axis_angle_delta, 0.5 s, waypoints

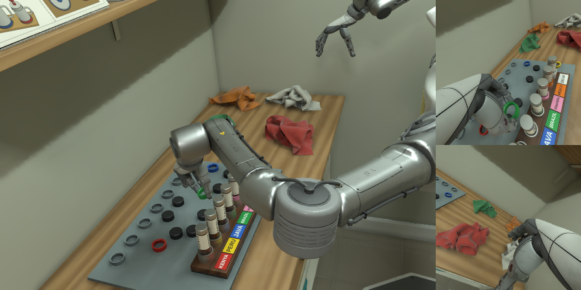R 471 -399 1102, 0 0 -100, 100 0 0, 104, tips 9 -10 133, 25 112 135, 7 113 135, -11 113 131. L 608 357 963, -19 -14 -97, -88 46 10, 34, tips 14 -26 134, 26 -75 135, 6 -76 135, -11 -47 60. Base. Camera 64 1085 1602, 48 -73 -49, -86 -49 -12

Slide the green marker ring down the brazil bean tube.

right position: 0.0 0.0 0.0; rotation: -0.26 -0.96 0.12 0.1
left position: -2.0 -4.1 0.5; rotation: 0.29 -0.20 0.94 21.3; gripper: 1.9; thumb: 0.1 -1.7 -0.4; index: -0.1 0.9 -0.2; middle: 0.0 0.9 -0.3; ring: 0.0 0.0 0.0
base: 0.0 0.0 0.0
